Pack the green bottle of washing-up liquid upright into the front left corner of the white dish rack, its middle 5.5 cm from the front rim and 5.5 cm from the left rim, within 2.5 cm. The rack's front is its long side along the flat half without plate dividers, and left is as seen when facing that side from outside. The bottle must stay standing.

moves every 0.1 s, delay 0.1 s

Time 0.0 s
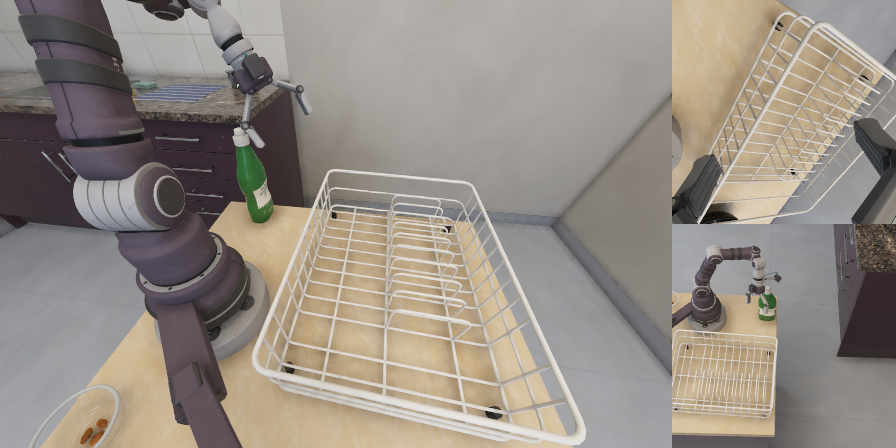C543 R477537352546588491574467558092e446490316

hold
R499500501502501501500
R498499502506503503500
R496497504511505506500
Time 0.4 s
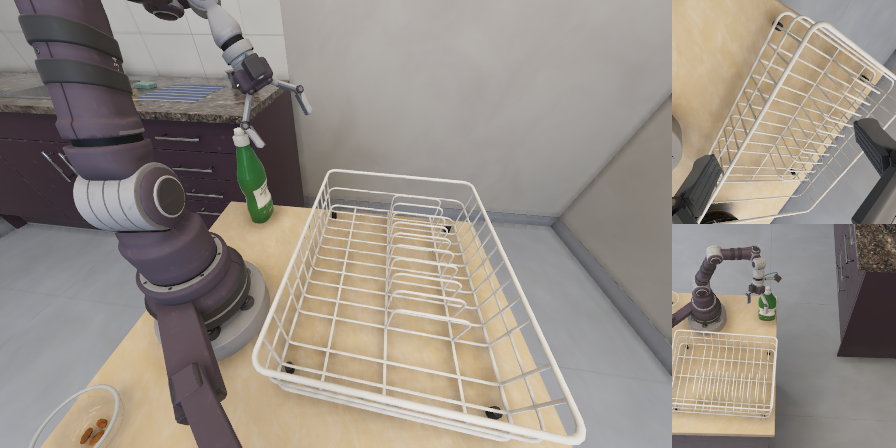C543 R477537352546588492575467557092e446489315

R493495506515507508500
R489494507518509510500
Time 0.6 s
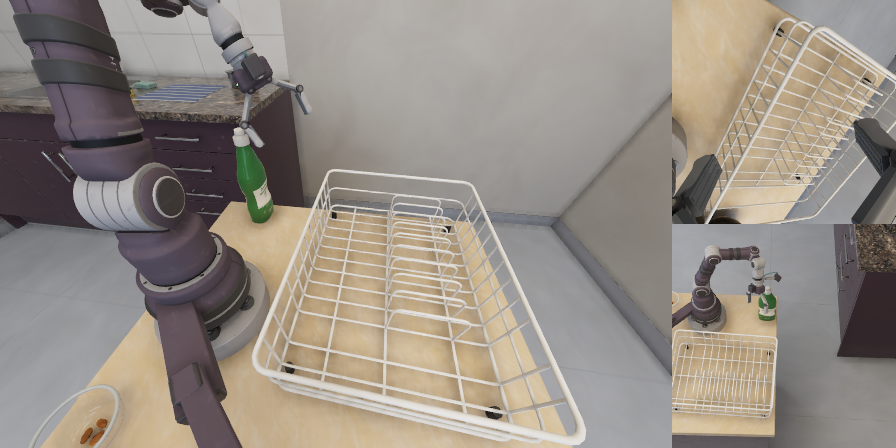C543 R476536352543590496578466553092e447488313

R485492507519510512500
R482491508518511513500
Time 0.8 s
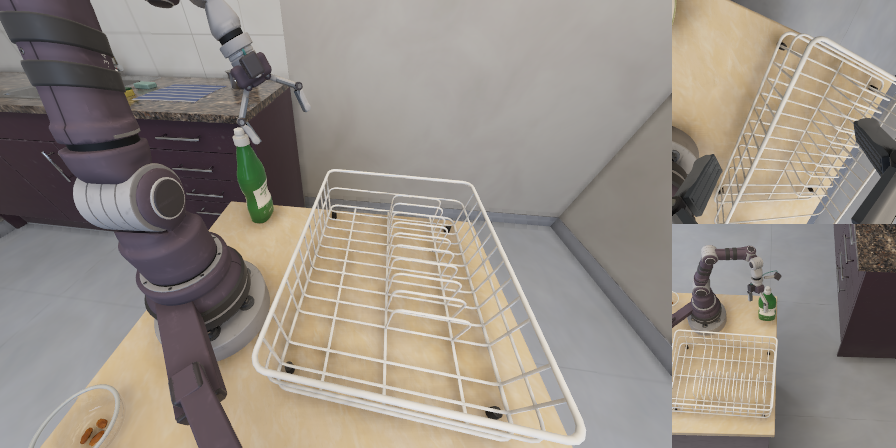C543 R474535354538593504582465545092e447487309

R480491508518511513500
R477492508516512514500
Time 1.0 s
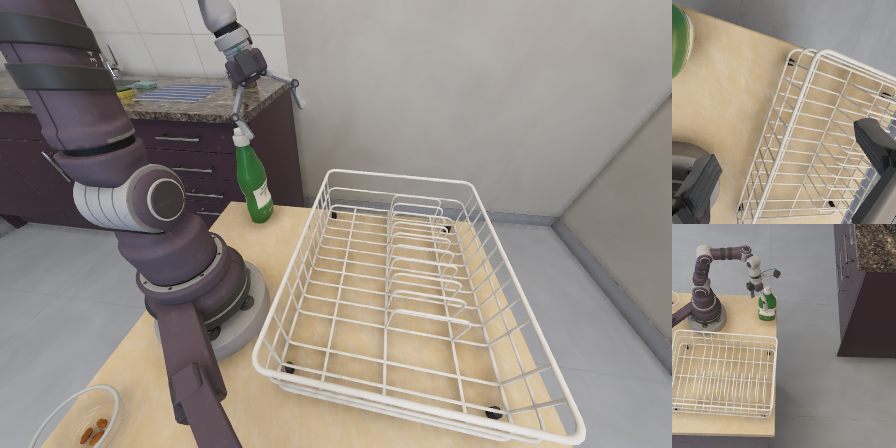C543 R471534355531594512587467536092e447487305

R475493508516513515500
R473495508514513516500
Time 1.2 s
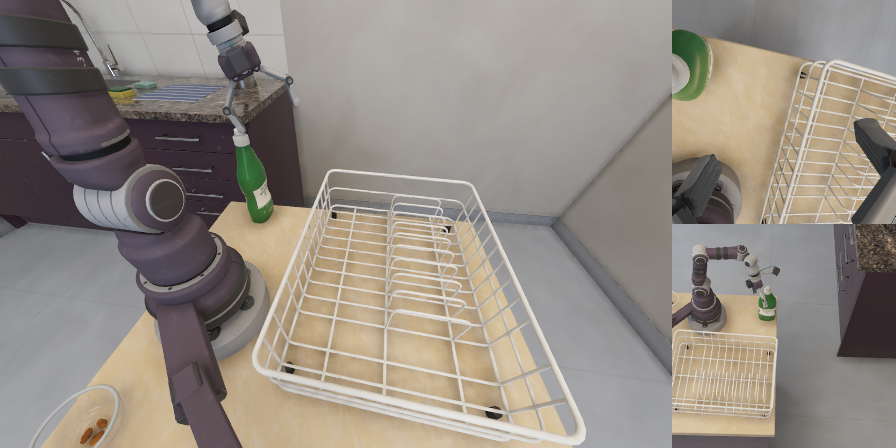C543 R468533356525595519592471527092e447487301

R471497508513514516478
R470501509511514517500
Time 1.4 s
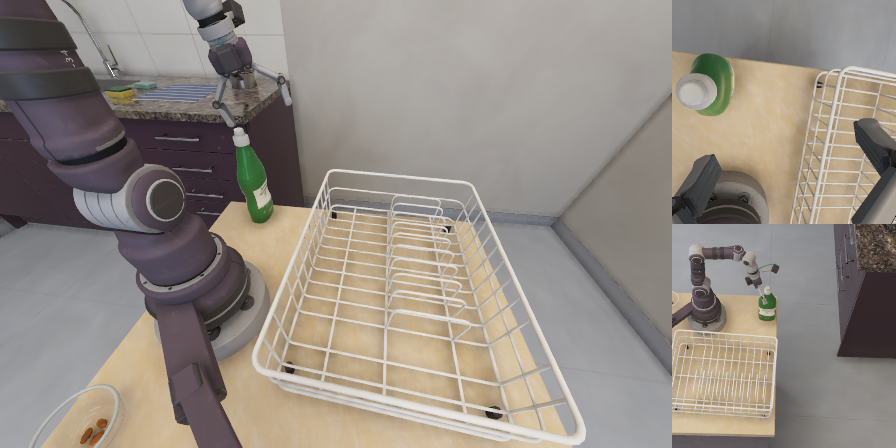C543 R464532357520595523595475520092e447487300

R469505509510515517500
R471508508507514516500
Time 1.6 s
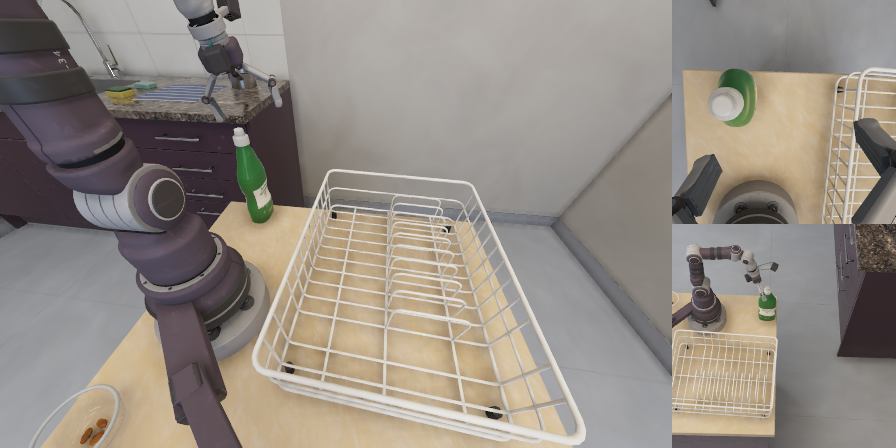C543 R458532359512595530598485509091e447487298

R474510506505512513500
R482508504503508509500
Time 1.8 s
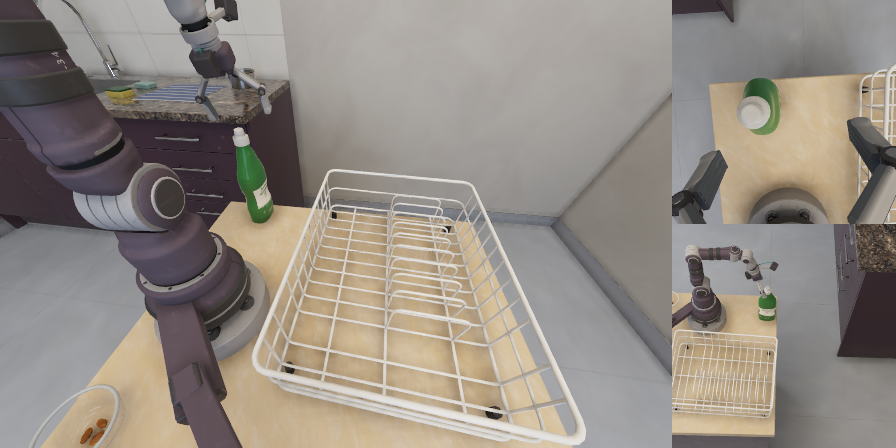C543 R453533361506594533600494501078e447487297

hold
R496502501500502503500
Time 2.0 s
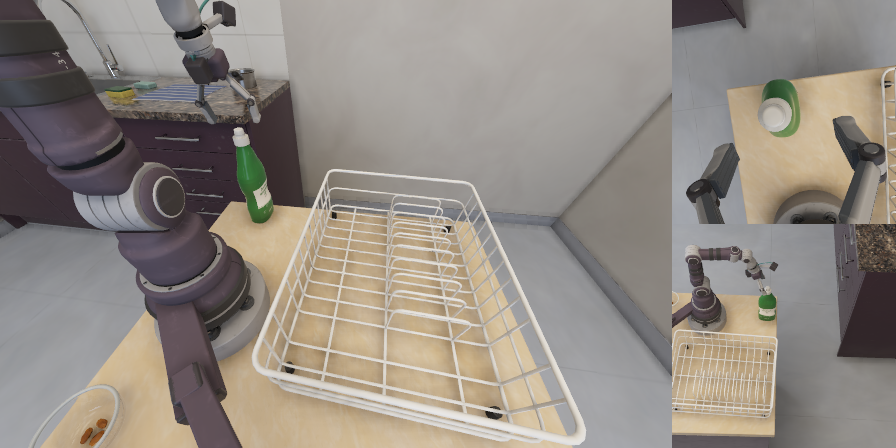C543 R450535361503594534600499496070e447487297

hold
hold
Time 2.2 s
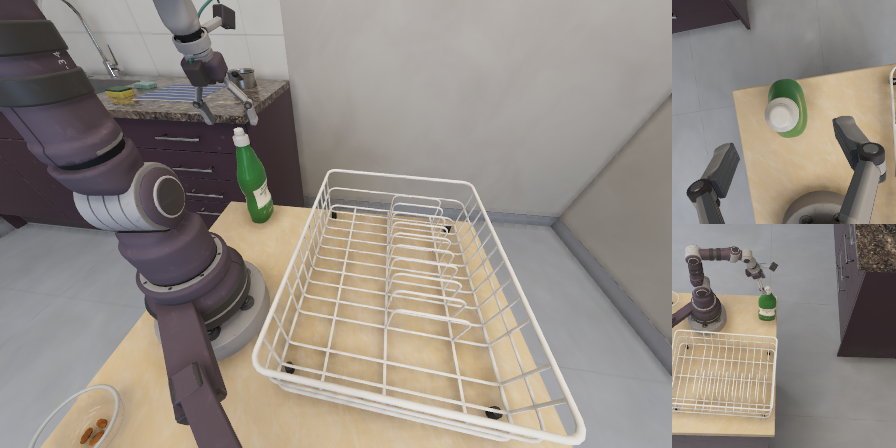C543 R450535361502594534600500495070e447487298

hold
R500508504
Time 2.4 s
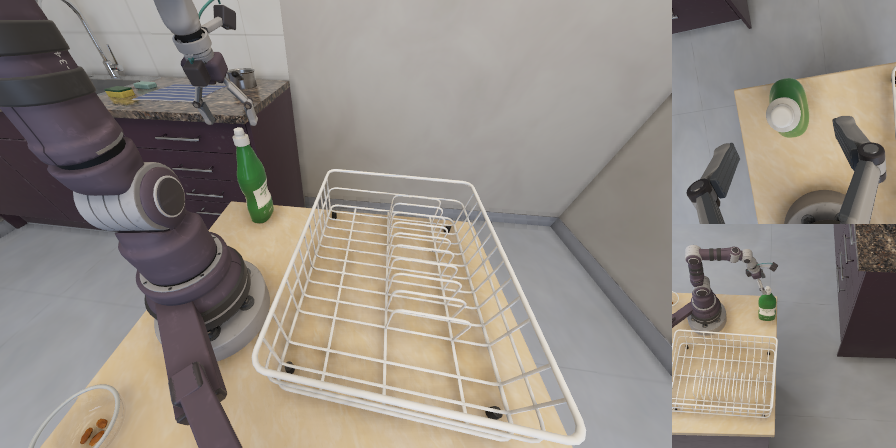C543 R450535361501594534600500495070e447487298

R500517507500500500480
R500525510
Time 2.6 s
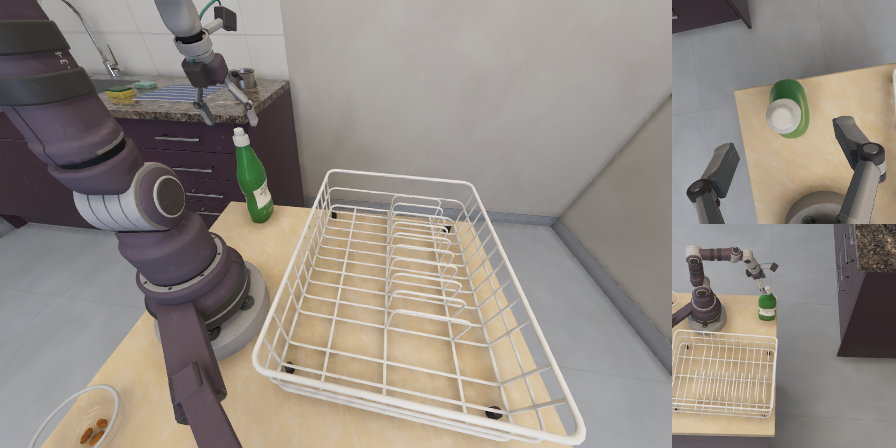C543 R450537362501594534600500495070e447487299

R500527510
R500525509
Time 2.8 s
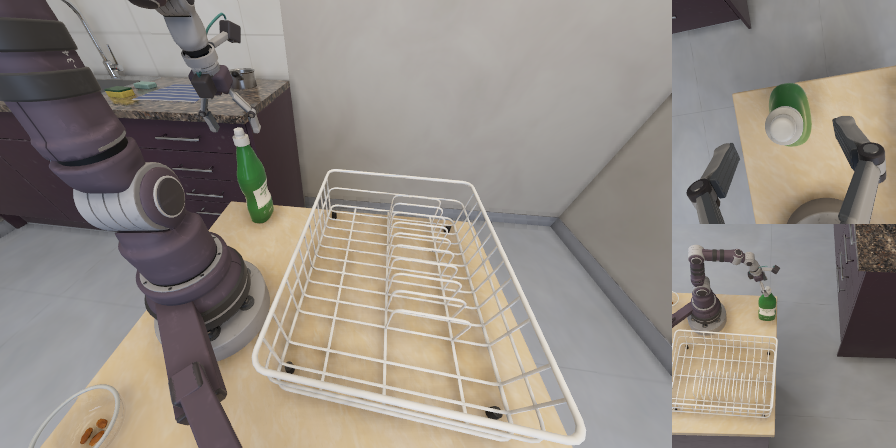C543 R450542364501594534600500495067e447487302

R500520507
R500513505
